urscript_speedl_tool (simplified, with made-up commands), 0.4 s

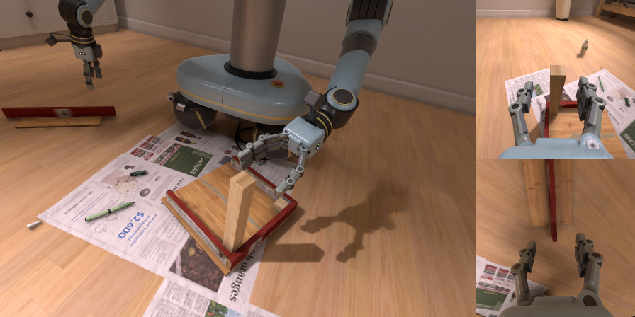R -509 367 823, -15 98 13, -22 -16 96, 70. L 69 278 291, -71 35 -61, -66 -3 75, 77. Camera 526, 7 64 77, 99 -11 0

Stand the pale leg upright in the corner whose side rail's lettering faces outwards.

right: speedl(in_tool([0.000, 0.000, 0.000, 0.00, 0.00, 0.00]), a=5)
right: rq_move(82)
left: speedl(in_tool([0.064, 0.002, -0.095, 0.00, 0.00, 0.00]), a=5)
left: rq_move(66)
